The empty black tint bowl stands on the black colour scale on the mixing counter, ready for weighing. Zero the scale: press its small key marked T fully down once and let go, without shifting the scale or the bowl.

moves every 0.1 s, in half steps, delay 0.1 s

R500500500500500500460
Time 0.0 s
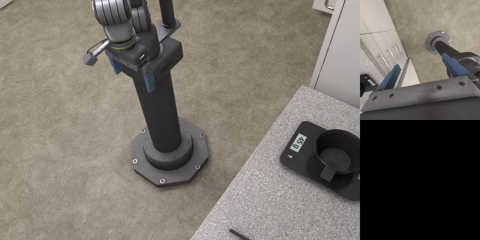C554 R452667406500600500421500561110

R511502495500500500460
R527504489498502498460
R548508479496504496500
R567510471496504496460
R580512464494504495460
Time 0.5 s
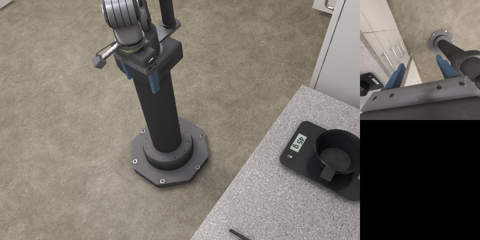C554 R460668402502600499422502563072

R593514459495506493460
R595514459495506493460
R599518456493506493460
R595518459493506493460
R595518457495506493470
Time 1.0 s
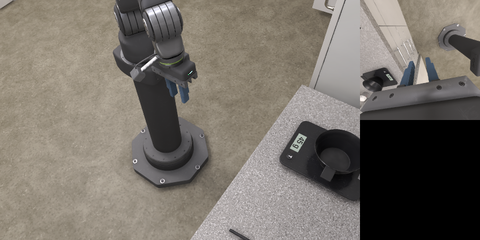C554 R486672391506600493426509567030

R595518457493506493500
R595520459493506493500
R597522458493506491500
R595524457495506491500
R595524457495506493500
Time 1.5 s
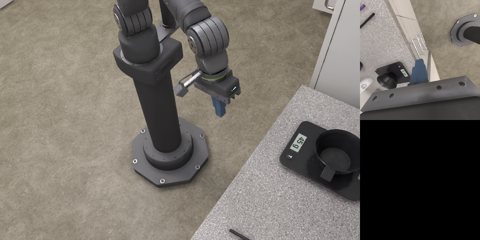C554 R511678380511598487431517570000

R595526457493506493500
R593528457493506493500
R591530459493506493500
R591532459493506493500
R584532462495506493500
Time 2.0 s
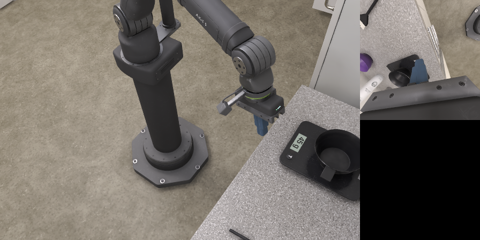C554 R537686368516597481436525573000

R572532467495506493500
R557528474494504495500
R542522480496502496500
R529516487
R515508493498502498500
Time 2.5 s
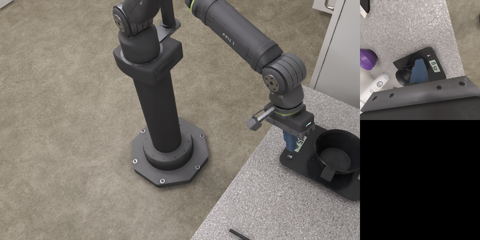C554 R554693361519595477440530574000

hold
R500500500
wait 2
R502514504
R507534511
R511550515
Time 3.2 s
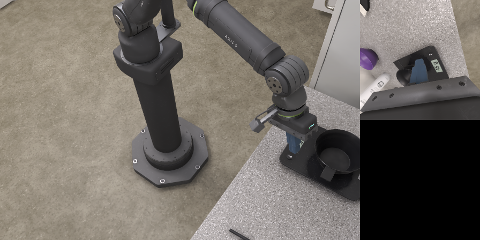C554 R555695361519595476441531575000

R508558517
R507554511
R503544506
R502532502
R500524502
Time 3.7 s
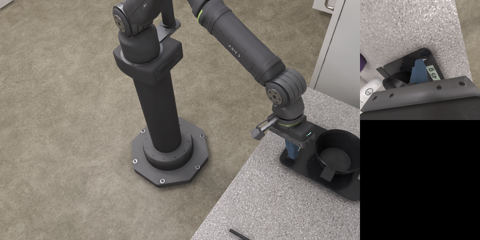C554 R557709364519595476441531575000

R500520500
R500516500
hold
hold
R500504500
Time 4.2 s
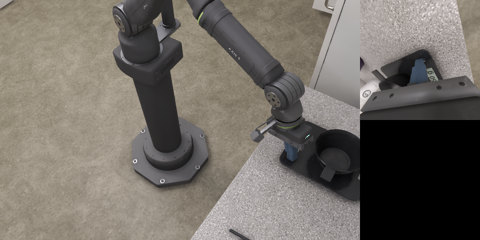C554 R557711364520595475441532574000

R500486500
R498464502
R495448506
R491446509
R491458509
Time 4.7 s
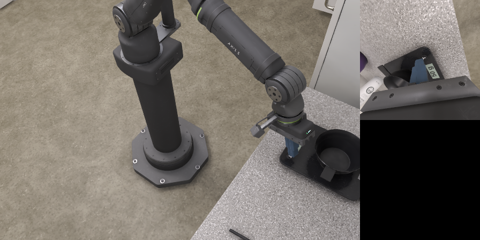C554 R557704365519595476441531574000

R493476507
R498490504
hold
hold
R500498502500498500540
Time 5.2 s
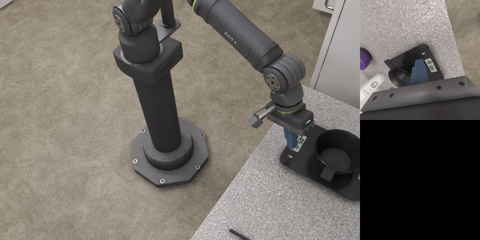C554 R555698366519595476441531575000

R493484509500498500540
R482464522500500500540
R468446539500500500540
R458438552500500500540
R456444556500500500540
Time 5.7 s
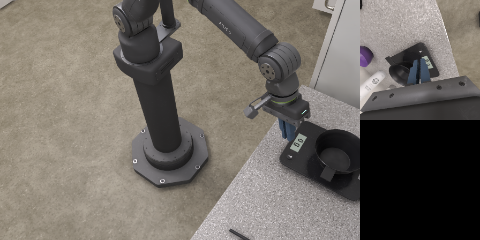C554 R551691371520595476440531574017

R461460548500500502540
R470474535500500502540
R482484522500500500533
R491492511
hold
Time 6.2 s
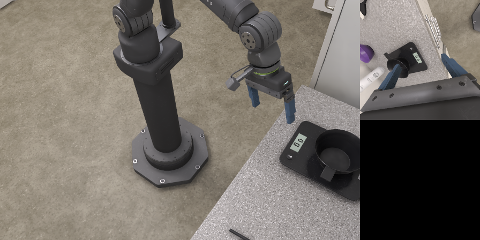C554 R542681382519595475440532574110

R500500500
hold
hold
hold
hold
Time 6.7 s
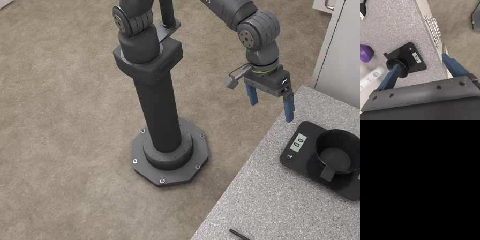C554 R542681383519595475440531574110

hold
hold
hold
hold
hold
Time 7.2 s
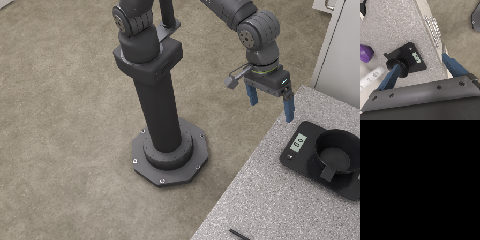C554 R542681383519595475440531574110

done
